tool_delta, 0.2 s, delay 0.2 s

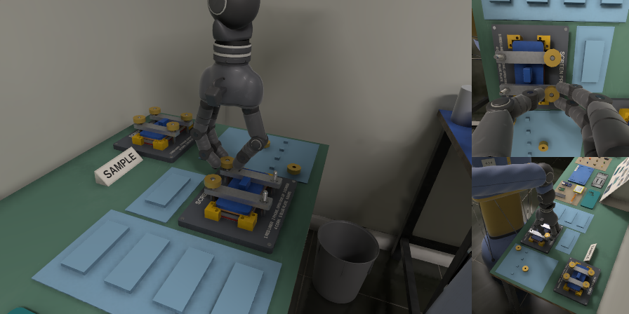R -2 286 497, 0 100 0, -92 0 40, 17, tips 0 -21 176, 15 19 177, -15 18 178. Camera 1157, 2 50 87, 100 -4 0

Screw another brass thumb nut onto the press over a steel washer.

R501501500500500495502t500498500i500502500m500502500
